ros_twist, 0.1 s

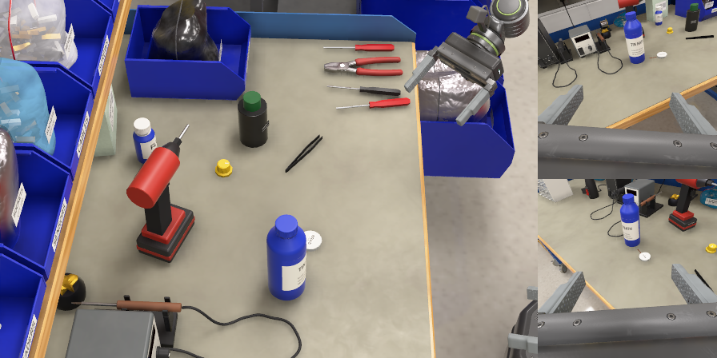R 372 -416 237, 91 3 -42, 2 -100 -3, 110. L 584 -40 198, 42 -85 -31, -90 -34 -27, 110. Camera 1332 244 1387, -41 -49 -77, -75 66 -2

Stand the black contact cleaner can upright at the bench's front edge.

right_twist: {linear: {x: -0.007, y: -0.002, z: -0.001}, angular: {x: 0.00, y: 0.00, z: 0.01}}
right_gripper: {position: 0.110}
left_twist: {linear: {x: 0.006, y: 0.001, z: 0.001}, angular: {x: 0.00, y: 0.00, z: 0.00}}
left_gripper: {position: 0.110}
